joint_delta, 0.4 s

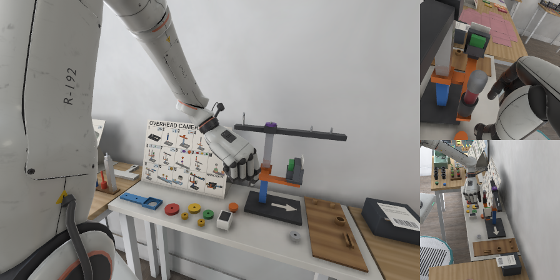R joints -26 13 115 -66 77 123, 564 69 167, 25 0 -97, 0 -100 0, 35, tips 21 28 177, 22 106 178, 9 62 105, -14 57 93, -30 56 84. Torso joints 472. Camera 74 -211 481, 72 62 -31, 65 -76 1

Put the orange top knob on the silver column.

R473583482497482630487t500503500i499497500m499500501r499500501l500499501
